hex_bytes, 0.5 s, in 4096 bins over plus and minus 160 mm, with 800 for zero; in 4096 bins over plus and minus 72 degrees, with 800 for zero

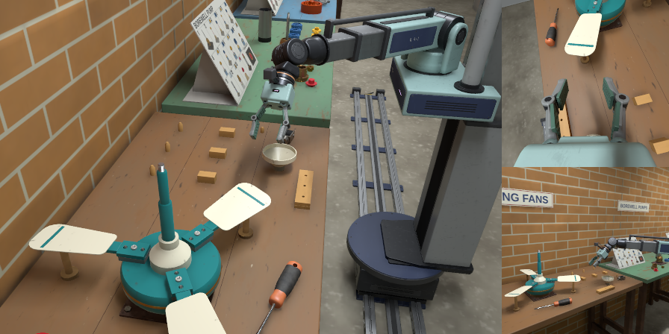R 50 544 989, -25 65 -71, -93 5 37, 57. Base. Camera 1601, 1 54 84, 100 -2 0

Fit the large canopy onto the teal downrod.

33871849883F7BE7EF66C800800800
